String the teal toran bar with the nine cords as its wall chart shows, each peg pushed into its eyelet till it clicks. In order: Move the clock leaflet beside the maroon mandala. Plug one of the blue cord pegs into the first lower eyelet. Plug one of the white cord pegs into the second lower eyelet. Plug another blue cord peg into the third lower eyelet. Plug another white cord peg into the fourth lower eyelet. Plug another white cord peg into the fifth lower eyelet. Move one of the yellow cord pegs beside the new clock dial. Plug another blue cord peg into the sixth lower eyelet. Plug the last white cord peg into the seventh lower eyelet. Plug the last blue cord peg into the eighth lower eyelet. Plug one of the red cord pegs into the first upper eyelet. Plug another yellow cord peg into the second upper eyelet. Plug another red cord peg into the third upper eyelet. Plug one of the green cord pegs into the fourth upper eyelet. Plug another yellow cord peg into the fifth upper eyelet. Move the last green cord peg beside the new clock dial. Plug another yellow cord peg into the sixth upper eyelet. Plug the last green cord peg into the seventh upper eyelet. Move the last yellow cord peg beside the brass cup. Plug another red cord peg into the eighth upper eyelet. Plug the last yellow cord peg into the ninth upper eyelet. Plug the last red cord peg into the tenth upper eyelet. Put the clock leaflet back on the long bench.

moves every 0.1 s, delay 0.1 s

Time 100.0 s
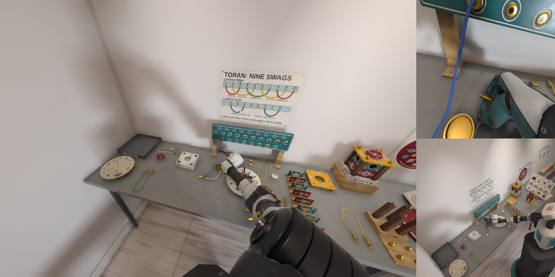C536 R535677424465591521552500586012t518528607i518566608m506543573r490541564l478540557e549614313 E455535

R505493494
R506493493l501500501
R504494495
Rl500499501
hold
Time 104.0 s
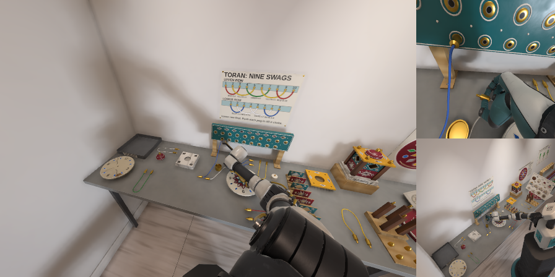C536 R538663422460589523562508578001t518534606i518557608m507544566r491540559l479540553e562609312 E455535

R496471499491532521500r499501499
R496471498491533521500t500504498i501494497m500501499r499501499l500501499
R495471497491533521500t500505498i501493497r500501499l500501499
R494470496491533521500t500506497i501492496r500501499
R494470495491533520500t501507496r500501499
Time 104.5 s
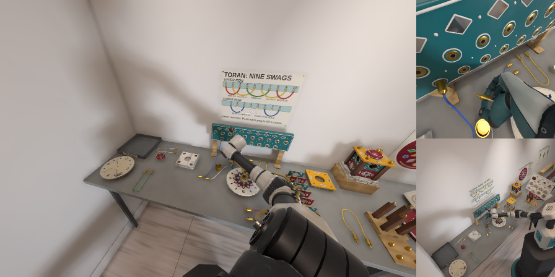C536 R536650422446576537583541537002t518534606i518557608m507545563r490542557l478541552e564604316 E455535

R494470495491533519500t501508496i502491495
R495472497491529517500
R496477500493524514500
R499483505495517509500
R502489512497510505500t501505498i501494497m500500499
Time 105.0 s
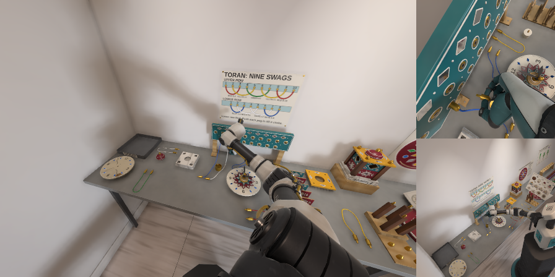C536 R534638422448566554573567489001t518534606i519557608m507545563r490543556l478542551e564598321 E455535

R503494513498505503500t500503499i500496498
hold
Rm500500501
hold
R500497498
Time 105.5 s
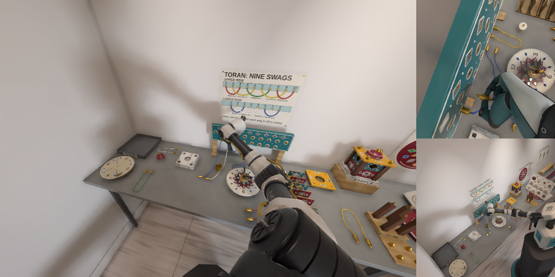C536 R535635426450565557568571479002t518534606i518557608m507545562r490543556l478542551e558597324 E455535

hold
R500498500
R501498504499502500500
R502498507498504501500
R502497508497504501500
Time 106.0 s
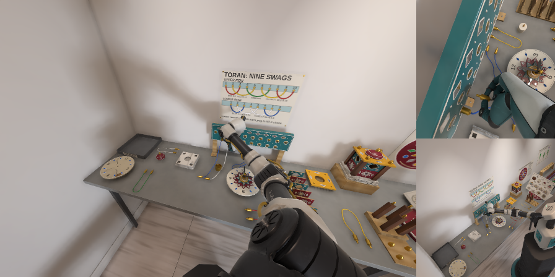C536 R535635427450565557568570479002t518534606i518557608m507545563r490543556l478542551e557597325 E455535

R502498507498503501500
R501498506
R502498504
R502497503
R502497503
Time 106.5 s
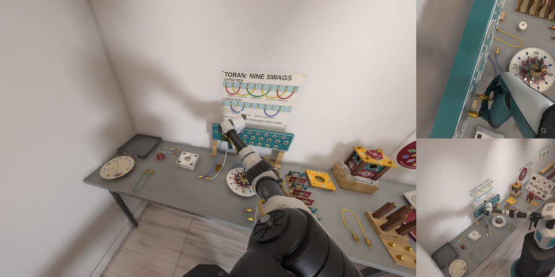C536 R536635431451566557566571474002t518534606i518557608m507545563r490543556l478542551e550596328 E455535

R501498504
R501498505
hold
Rt501504498i501494497
Rt501505497
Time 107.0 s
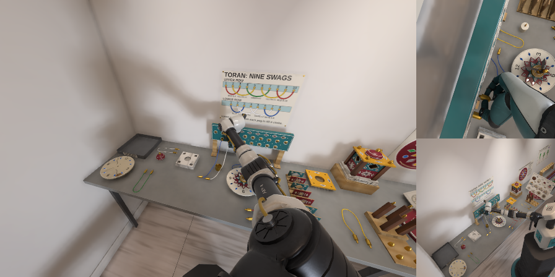C536 R537635433451566557566571474002t517534606i518557608m507545563r490543556l478542551e546594331 E455535

Rt501506497i501493496
Rt502507497i502492496m500500499
Rt501503498i501496498
R500497498t500500501i500500501m500500501
Rt500497501i499502500m500500501
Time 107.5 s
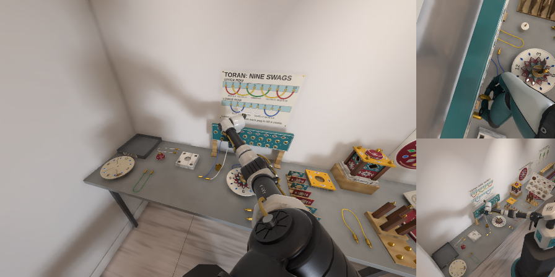C536 R537635433452566557566571474002t518534606i519558608m507545563r490543556l478542551e546594331 E455535

R500497498t500496502i500503500
R498498494t500497501i500502499
R496498488t500500499
R495500484
R495501484t500502499
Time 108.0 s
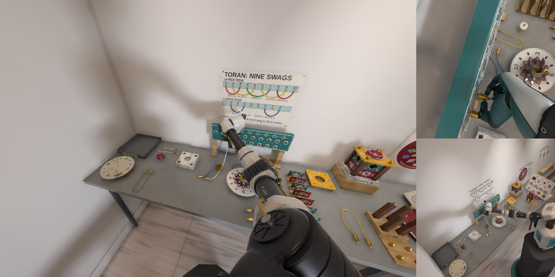C536 R536635431452566557566571474007t517531607i518561608m507545564r490543556l478542551e548595329 E455535

R497501487i500501500m500499503r500499502l500499501
R498500492m500499506r500499504l501497503
Rm500500506l501498505
Rm500500506r500499506l500499503
Rm500500505r500500504l500500502
